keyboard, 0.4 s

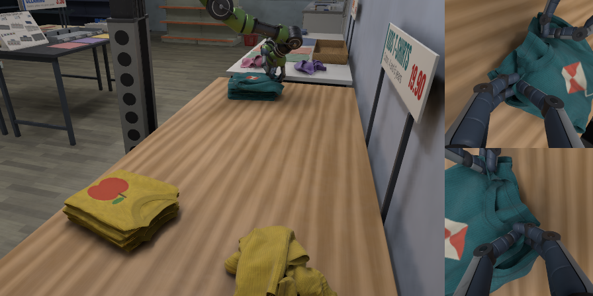R 258 420 1561, 10 93 34, 96 0 -27, 0, tips 0 -3 144, 12 -1 144, -12 9 147. L 243 418 1688, 3 84 -54, -81 -29 -50, 0, tips 0 3 145, 12 -8 148, -12 -10 145. Base. Camera 504, 0 45 89, 100 0 0

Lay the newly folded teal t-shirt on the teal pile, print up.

R> r11 s3 i1 l3 index 0 0 1 L> a1 r11 s2 l4
